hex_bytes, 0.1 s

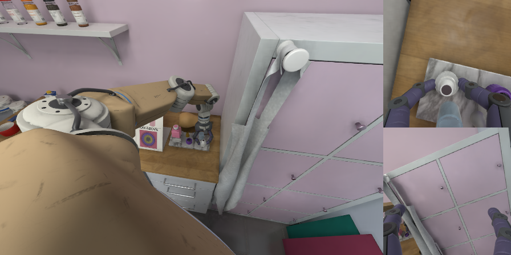R 464 217 -124, 17 7 98, 90 40 -18, 126, tips 0 -74 146, 0 74 147. L 65 633 475, 2 97 -22, -99 0 -10, 30, tips 0 23 145, 0 -23 146. Base. Head 49 47. Camera 668, 0 73 68, 100 0 0

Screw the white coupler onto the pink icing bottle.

8008008008008008000008008008008008008008208057AB800800800E23800800800800800800800800800800800
